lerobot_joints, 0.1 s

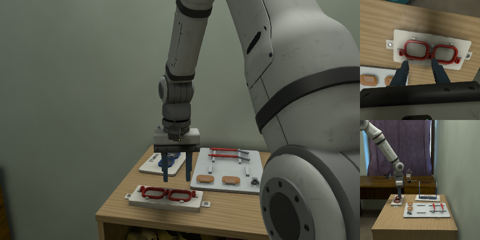R joints 14 34 113 0 33 15, 531 -117 965, 0 0 -100, 49 87 0, 46. Torso joints 597. Base. Camera -61 241 1310, 82 -51 -27, -53 -85 0
{"j1.pos": 13.9, "j2.pos": 33.8, "j3.pos": 113.3, "j4.pos": 0.1, "j5.pos": 33.1, "j6.pos": 15.4, "grip.pos": 42, "t1.pos": 597.2, "forward.pos": 0.0, "left.pos": 0.0, "turn_left.pos": 0.0}

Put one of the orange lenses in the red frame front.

{"j1.pos": 18.5, "j2.pos": 33.8, "j3.pos": 112.2, "j4.pos": -0.1, "j5.pos": 34.2, "j6.pos": -8.5, "grip.pos": 42, "t1.pos": 597.2, "forward.pos": 0.0, "left.pos": 0.0, "turn_left.pos": 0.0}
